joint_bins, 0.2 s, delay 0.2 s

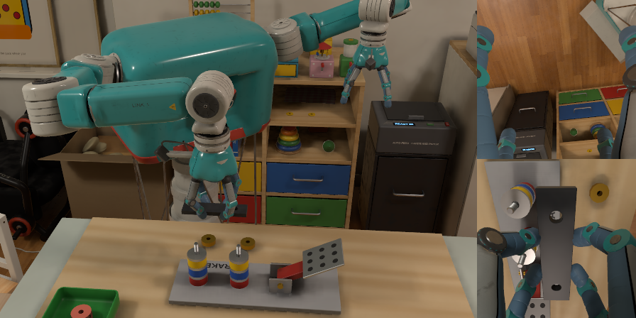R joints 99 53 -71 81 101 -98 -48, 541 -214 151, -1 0 -100, -13 99 0, 38, tips 0 -26 122, 25 0 122, 0 26 122, -26 0 122. L joints 93 91 -61 126 -65 97 -31, 353 322 182, 0 0 -100, 0 -100 0, 126, tips 0 73 123, 73 0 123, 0 -73 123, -73 0 123. Torso joints 298. Camera 1215 -562 684, -75 44 -50, 52 86 -2

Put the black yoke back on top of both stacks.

127 128 128 126 127 128 126 48 128 128 128 128 128 128 128 128 128 128 128 128 128 128 128 128 128 128 128 255 128 128 128 128 128 128 128 128 128 128 128 128 128
